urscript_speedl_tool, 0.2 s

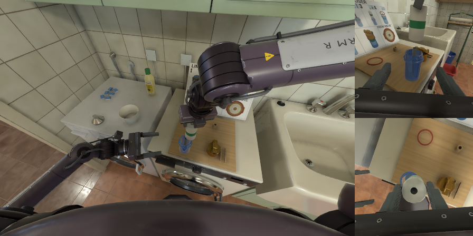R 58 374 275, -5 96 29, 99 0 17, 47. L -90 487 246, 97 14 20, 21 0 -98, 85. Base. Camera 621, 0 78 63, 100 0 0

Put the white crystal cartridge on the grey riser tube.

speedl(in_tool([-0.013, -0.075, 0.064, 0.00, 0.00, 0.00]), a=5) # right
rq_move(169) # right
speedl(in_tool([0.000, 0.000, -0.002, 0.00, 0.00, 0.00]), a=5) # left
rq_move(58) # left
set_base([0.000, 0.000, 0.00])
